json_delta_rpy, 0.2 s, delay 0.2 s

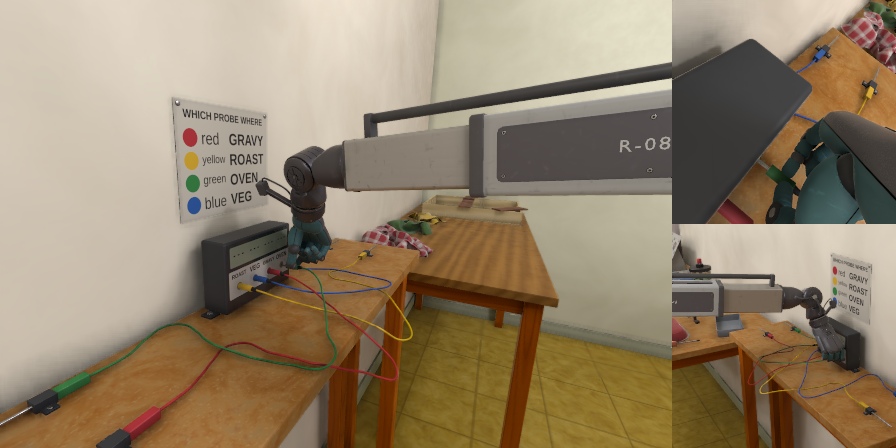R 744 132 36, 0 32 -95, 52 -81 -27, 0, tips 17 37 103, 19 57 104, 7 32 70, -8 28 64, -17 31 57. Base. Camera 180 510 293, 74 -64 -22, -65 -76 3

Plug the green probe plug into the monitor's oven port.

{"arm": {"position": {"x": -3.0, "y": -1.4, "z": 0.3}, "rotation": {"roll": -0.6, "pitch": 0.4, "yaw": -0.5}}}
